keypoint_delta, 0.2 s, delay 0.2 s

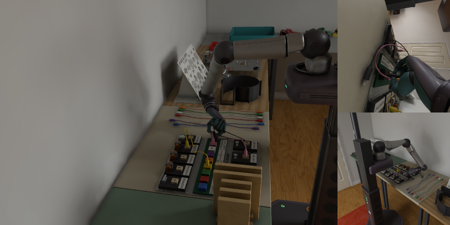R 167 837 1354, -39 69 -61, 78 -11 -62, 2, tips 16 34 106, 18 57 108, 6 45 63, -10 43 56, -22 41 51. Base. Camera 885, -3 46 89, 100 6 0

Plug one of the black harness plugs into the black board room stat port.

R500504502504499497497500502t505527481i506475480m500500501r500500499l500500500 B500500500
